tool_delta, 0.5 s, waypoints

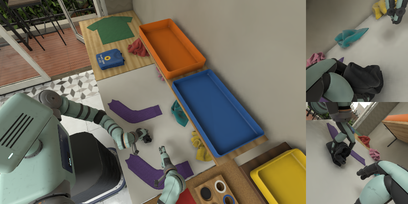R 59 859 140, -12 96 25, -11 -26 96, 81, tips 12 -11 103, 18 88 105, 3 89 105. L -46 894 267, 10 99 4, -68 10 -73, 20, tips 13 -23 104, 18 -55 105, 4 -56 105. Base. Camera 1696, 1 86 51, 100 -1 0

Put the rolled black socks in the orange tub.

R499500501500500500499t500500500m500500500 L500497494462504507480t501486496i500508498m500505498 B500500500
